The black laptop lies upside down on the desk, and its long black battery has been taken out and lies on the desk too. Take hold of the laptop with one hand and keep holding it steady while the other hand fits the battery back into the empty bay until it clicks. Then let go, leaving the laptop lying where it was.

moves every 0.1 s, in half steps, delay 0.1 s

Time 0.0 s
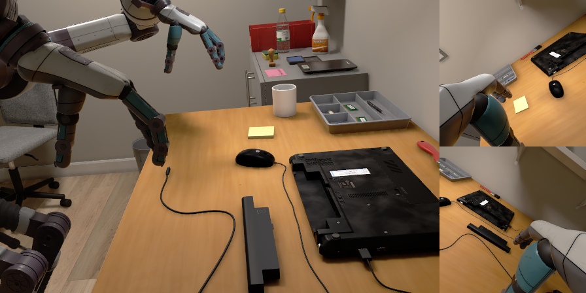C523 R452557390499600500600501498119t521486652i530630654m506630655e329550354 L475557542500600500400500501119t522514652i530370654m506370654e422536650

hold
R509502504t500503501i500497501m500496500 L511502491500504500500t500497501i500503501m500504500
R521504508t500507501i500493501m500493500 L528504481499508498500t500493501i500507501m500507500
R539510514t500510501i500490501m500490500 L553508463498514497500t500490501i500510501m500510500
R556514519t500511500i500490500m500489500 L574514448497520495500t500489500i500510500m500511500
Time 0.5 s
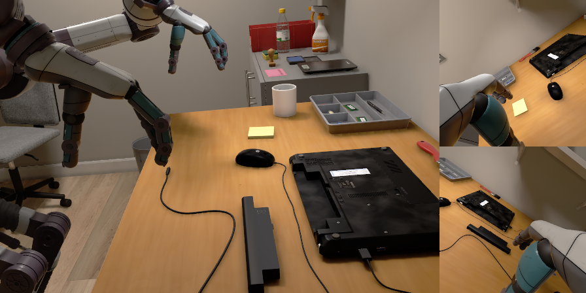C523 R455557391499600500600501498112t521491653i530624655m506625654e329546354 L479558539501600500400501505113t522509653i530376655m506375654e423536648

R566520523t500510500i500490500m500489500 L587518435496526493500t500490500i500510500m500511500e530518456
R568522524t500511500i500490500m500489500 L590520433495526491500t500490500i500510500m500511500e528520455
R567528525t500506500i500496500m500495500 L590522436494526490500i500510500m500505500e527524456
R566530523t500506500i500497500m500495500 L589524434492526491500t500494500i500504500m500505500e526528454
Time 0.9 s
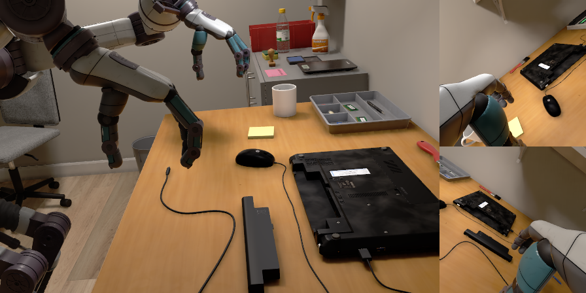C523 R469562396498600499600502498084t522506653i530610655m506611654e336518358 L498562525505600497403505524085t522495653i530391655m506389654e431541637

R565534521t500501500i500501500m500499500 L590528436493528493500t500499500i500499500m500501500e527528448
R565534521t500505500i500498500m500498500 L590530436495528491500t500496500i500501500m500502500e524530450
R560540522t500501500i500499500m500499500 L588534437494528490500t500499500i500501500m500501500e523532449
R558540523i500501500m500499500 L585536436493528488500t500498500i500501500e522534444
